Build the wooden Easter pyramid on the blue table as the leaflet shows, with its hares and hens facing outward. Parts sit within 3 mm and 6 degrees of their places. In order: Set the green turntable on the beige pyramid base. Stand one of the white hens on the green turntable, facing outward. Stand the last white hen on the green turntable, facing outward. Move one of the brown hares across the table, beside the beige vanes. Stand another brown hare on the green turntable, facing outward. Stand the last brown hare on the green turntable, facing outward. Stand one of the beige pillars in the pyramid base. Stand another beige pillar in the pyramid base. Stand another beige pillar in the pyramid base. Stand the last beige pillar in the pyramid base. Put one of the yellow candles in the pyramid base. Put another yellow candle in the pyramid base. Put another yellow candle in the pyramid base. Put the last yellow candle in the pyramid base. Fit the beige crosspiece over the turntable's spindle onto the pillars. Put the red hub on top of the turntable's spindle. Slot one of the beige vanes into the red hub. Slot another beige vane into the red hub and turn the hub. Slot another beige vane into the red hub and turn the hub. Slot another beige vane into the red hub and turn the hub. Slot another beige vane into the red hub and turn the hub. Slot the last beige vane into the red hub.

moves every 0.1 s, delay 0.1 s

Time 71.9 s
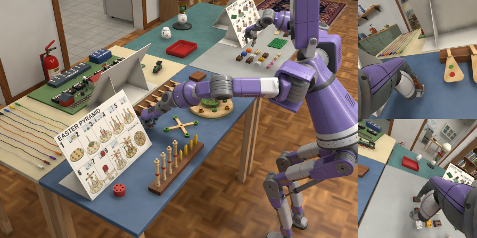C536 R609745792499600500445500583022t515521624i515572625m507544574r490540566e695711754 L463786639496598521600504501008t515471624i516440625m507456574r490460566e545705593

L505486503500504500500t500490498i501508498m500500497r500500497
L517483510500507500500m500500497r500500497
L531483516500509500500t501491498m500500497r500500497e503480483
L544484524500510500500e505480480
L551485528500509500500m500500497r500499497e506482481
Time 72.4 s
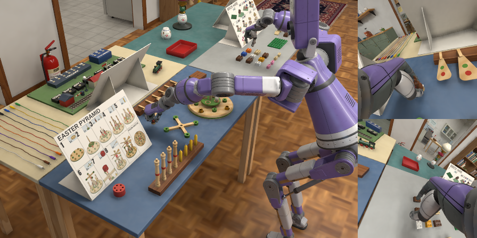C536 R609745792499600500445500583022t515521624i515572625m507544574r490540566e695711754 L470780643498598521600504492007t515470624i516440626m507456569r490460560e546698588

L556487531500509499500e505485487
L558488532500508499500m500500497r500499498e504489491
L558490531500508499500e503490497
L557489531500507499500m500500497r500499499e502490502
L557490531500507499500
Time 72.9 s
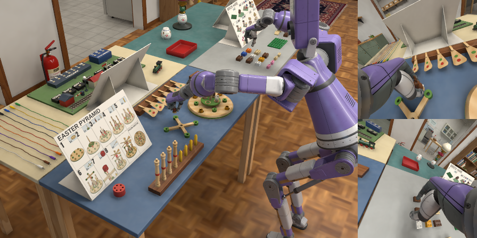C536 R609745792499600500445500583022t515521624i515572625m507544574r490540566e695711754 L498773658500598521597505478007t515470624i516440626m507456565r490458557e548691582

L557491531500508499500
L556493531500509499500e499495515
L555494531500509499500e497504516
L551498528500509499500e494516512
L542501523500510500500e495514512
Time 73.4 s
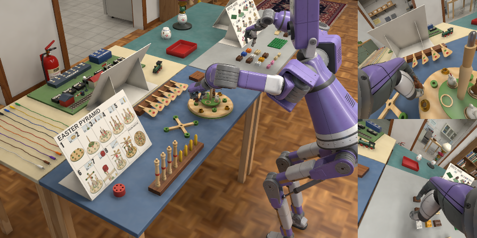C536 R609745792499600500445500583022t515521624i515572625m507544574r490540566e695711754 L527769674504598521593504464007t515470624i516440626m507456563r490458557e548688587

L525507514500509500500
L514512507500507499500
L504508502
hold
hold
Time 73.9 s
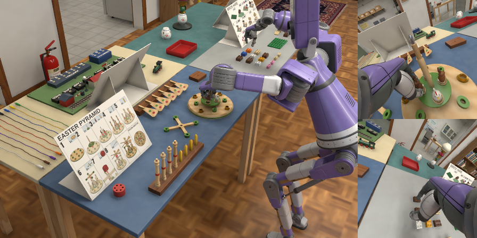C536 R609745792499600500445500583022t515521624i515572625m507544574r490540566e695711754 L540772681507598520588503453007t515470624i516440626m507456563r490458557e547693592

hold
L500500500
hold
L500500499500501501500
L498501499501502501500
L498502499501502501500
L499505499
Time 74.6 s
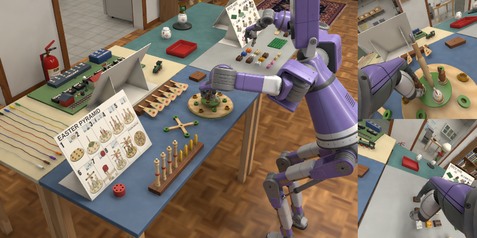C536 R609745792499600500445500583022t515521624i515572625m507544574r490540566e695711754 L539772680506598521587504452007t515470624i516440626m507456563r490458557e547694591

L500506500
L500506500
L500505500
hold
hold
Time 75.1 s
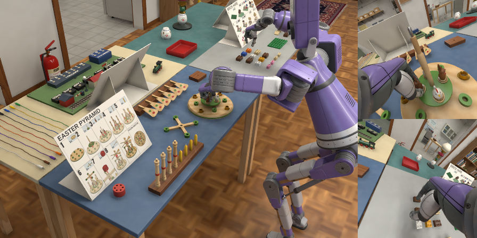C536 R609745792499600500445500583022t515521624i515572625m507544574r490540566e695711754 L539774680506598521587505451007t515470624i516440626m507456563r490458557e546695591

hold
R495496493500499500500t500494500i500505500 L500500500t500496499i501505499
R488492484 L500501500t500501500i500501500
R479488471501498500500i500504500 Li500499500
R472486461501498500500 Lt500501500i500498500
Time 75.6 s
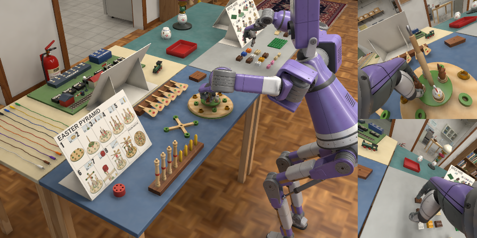C536 R606743788499600500444500583029t515516624i515577625m507544574r490540566e694711755 L539775680506598521587505451009t515471624i516439626m507456563r490458557e546696591

R466483454500497500500 Lt500502500
R463482450500498500500 L500498500t500503500i499497500
R462482448500498500500e455498504 L499490498t500508500i499491500m500500503r500501503
R462483447500498500500e451494501 L498480496t500509500i499488499m500501504r500501505
R462483448500498500500e449493498 L498473492499500500500t500505500m500501508r500501505
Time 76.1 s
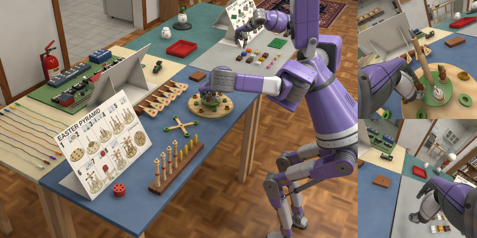C536 R588734764499600501441499581030t515515624i515578625m507544574r490540566e676711757 L539772680506598521587505451019t515477624i515432626m507456565r490458558e546695590

R461483447500498500500e443493493 L499468488498500501500i500496500m500501507r500501505
R462484449501498500500e445490489 L499465475496500501500m499500506r500501504
R463484449501498501500e448482485 L499460462496500501500
R466486451500498500500e457473484 L499459453496500501500r500500502
R469488456500497500500e463472483 L500460450496500501500
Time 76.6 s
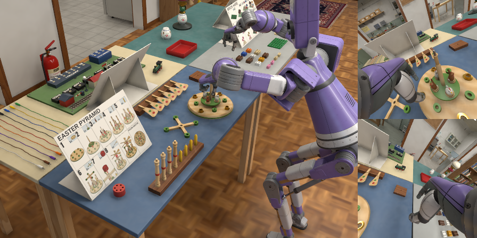C536 R569726737498600502438497579030t515515624i515578625m507544574r490540566e649706753 L538754667504599516587504451025t515481624i515425626m506457573r490460565e551684578

R476491468 L500461450496500501500
R483495477500498501500 L500461449496500500500
R492498488 L500461449496500500500
L500462449496500500500
L500463448496500501500
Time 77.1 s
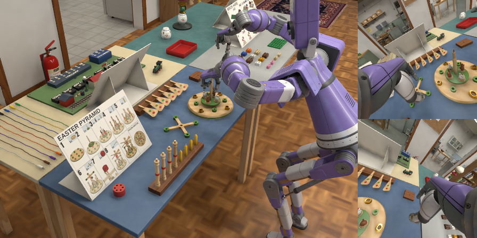C536 R560722724498600502436497577030t515515624i515578625m507544574r490540566e635698746 L538734641503599511587503451025t515481624i515425626m506457573r490460566e565685550

L499462447496500501500
L499462447496500500500
L499462447495500500500
Re504488500 L500466451495500501500e507513493
L500470456495499501500e507513494
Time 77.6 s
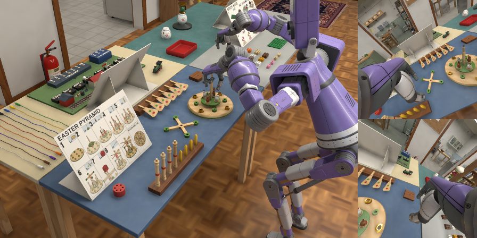C536 R560723724498600502436497577030t515515624i515578625m507544574r490540566e636698746 L538715615501600505587502450025t515481624i515425626m506457574r490460566e576700535

L499479467496499500500
L499486476496500500500
L499492488
hold
hold
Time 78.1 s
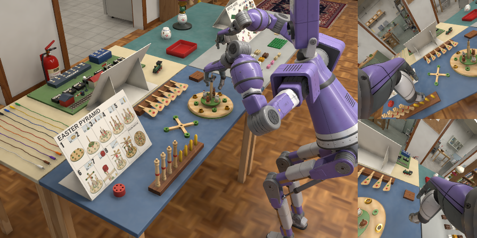C536 R560723724498600502436497577030t515515624i515578625m507544574r490540566e637696747 L538707602500600500587500450025t515481624i515425626m506457574r490460566e578705533

hold
B500501500
B500503501
B499506502
L499500499 B498510504
B498514505
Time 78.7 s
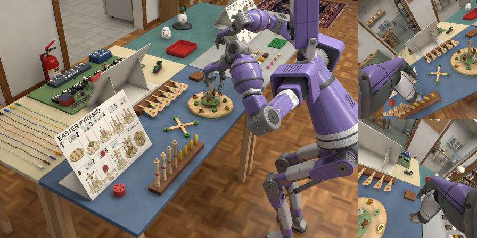C536 R559723723498600502436497576030t515515624i515578625m507544574r490540566e636696745 L537707600500600500587500451025t515481624i515425626m506457574r490460566e578704532

B498517506
B497520507
B496523508
B496525509
B496528510
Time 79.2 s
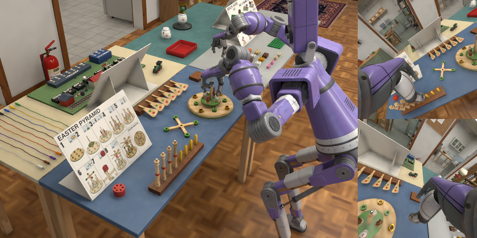C536 R553723711498600502434497575030t515515624i515578625m507544574r490540566e629696736 L534707587500600500588500453025t515481624i515425626m506457574r490460566e576704522

B495531511
B495533512
B495535513
B494537514
B494538514
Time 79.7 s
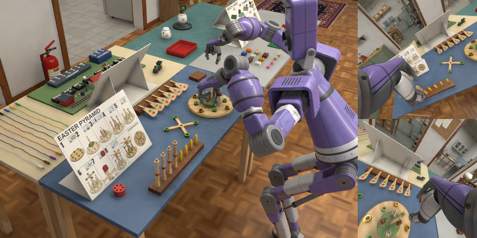C536 R543723690498600502431497572030t515515624i515578625m507544574r490540566e619696720 L529707566500600500590500457025t515481624i515425626m506457574r490460566e574704503

B494540514
B494541514
B493540515
B493541515
B493541515
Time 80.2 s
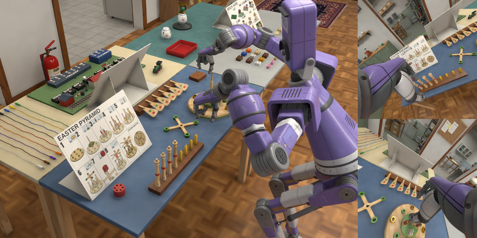C536 R531723664498600502427497568030t515515624i515578625m507544574r490540566e606696698 L525707540500600500592500461025t515481624i515425626m506457574r490460566e573704480

B494542515
B494541515
B494540515
B494539514
B494538513
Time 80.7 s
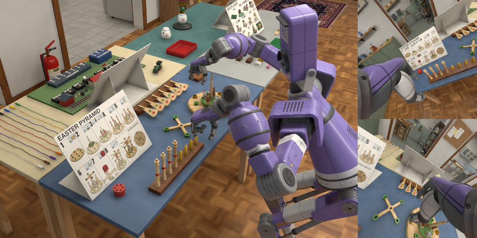C536 R522723638497600501423497564030t515515624i515578625m507544574r490540566e595696675 L521707513500600500594500466025t515481624i515425626m506457574r490460566e573704455

B494536513
B495534513
B495532512
B496529510
B496527509
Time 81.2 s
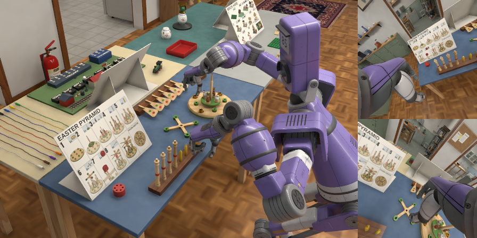C536 R514723614497600501421497561030t515515624i515578625m507544574r490540566e585696655 L520707490500600500596500471025t515481624i515425626m506457574r490460566e574704434

B496525509
B496521508
B497518507
B498515505
B499512504
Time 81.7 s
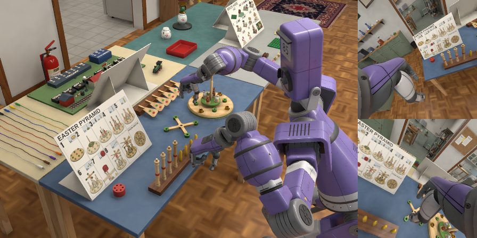C536 R511723600497600501419497558030t515515624i515578625m507544574r490540566e580696641 L520707475500600500596500473025t515481624i515425626m506457574r490460566e575704420

B499508503
B499505502
hold
hold
hold
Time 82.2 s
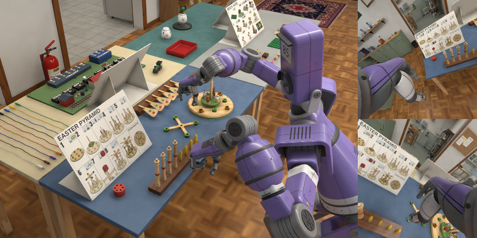C536 R510723595497600501419497558030t515515624i515578625m507544574r490540566e578696637 L519707471500600500597500474025t515481624i515425626m506457574r490460566e576704415

hold
hold
R497502492
R493506482500499500500
R488511468
R484516458501498500500
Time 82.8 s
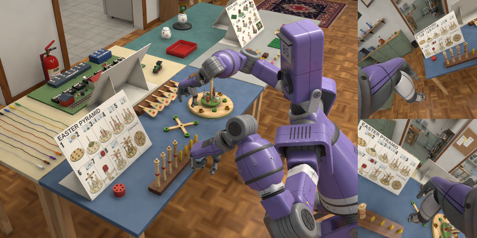C536 R508724592497600501418497557030t515515624i515578625m507544574r490540566e576696634 L519707471500600500597500474025t515481624i515425626m506457574r490460566e576704416

R481520451501498500500e471504463
R480523448501498501500e473506461
R482524451500498501500e477509463
R485526459500498501500e482511468
R490523475500498501500
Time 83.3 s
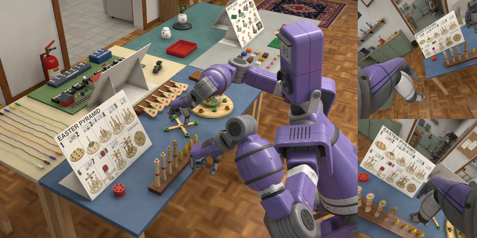C536 R499734568497600502416496555030t515515624i515578625m507544574r490540566e563699616 L519707471500600500597500474025t515481624i515425626m506457574r490460566e576704416

R494521487
R498512497
hold
hold
R501510500t500503500i500498500
